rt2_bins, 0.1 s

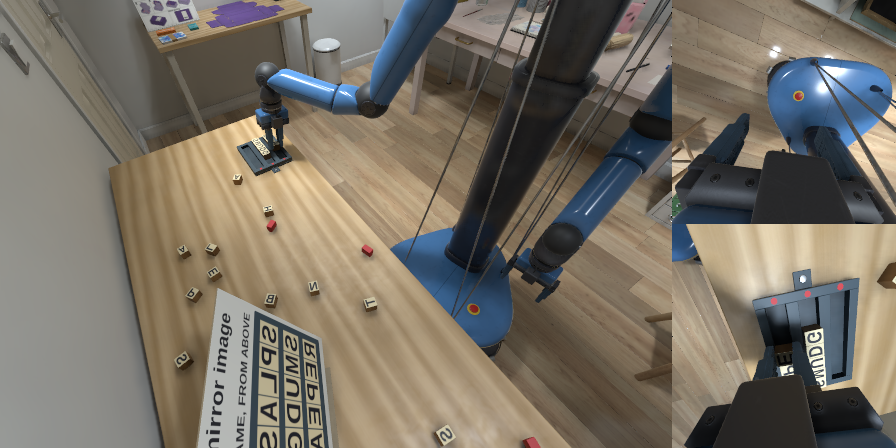R 298 -646 820, 12 -2 -99, 96 -26 13, 25. L 133 211 625, 0 0 -100, -8 -100 0, 94. Base. Camera 777 141 1448, -43 -47 -77, -68 73 -6

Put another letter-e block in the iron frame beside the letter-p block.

0 129 127 126 130 138 128 215 128 128 128 128 128 128 0 128 128 128
